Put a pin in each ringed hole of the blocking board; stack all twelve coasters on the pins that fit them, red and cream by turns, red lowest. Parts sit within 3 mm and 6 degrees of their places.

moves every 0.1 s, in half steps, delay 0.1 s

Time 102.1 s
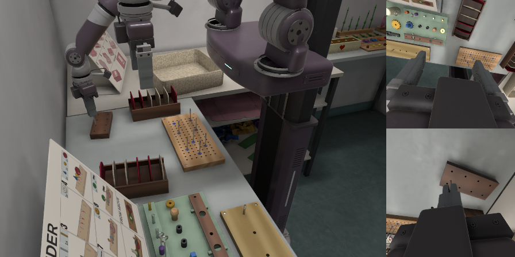C535 R406652491506600499438504578003e451549506 L469575409500600500467500594094e526484430

R606500520
R613500521500500502500
R615502520500500502500
R615502520503500503500e523458494 Le499502502
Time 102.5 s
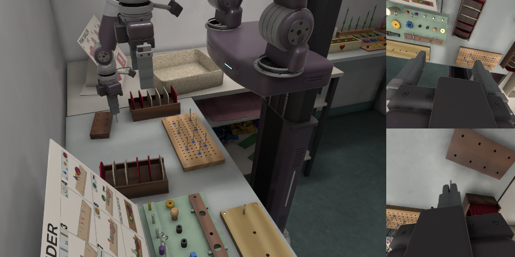C535 R427652495502600499438503578003e456535506 L469574409500600500467500594094e526484430

R613502521503500503500
R615502520
R615502522500502502500
R613502521e525490492 Le500502502
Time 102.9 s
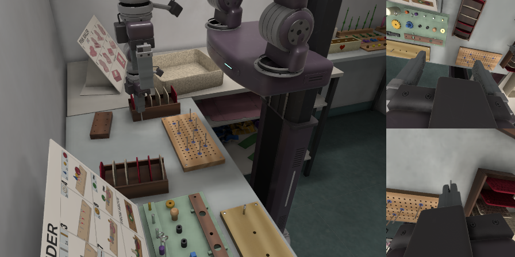C535 R450653500500600499438500578003e462527504 L469575409500600500467500594094e526484430

R613504521500500502500
R603514517499500502500
R591524516499500502500
R563524511
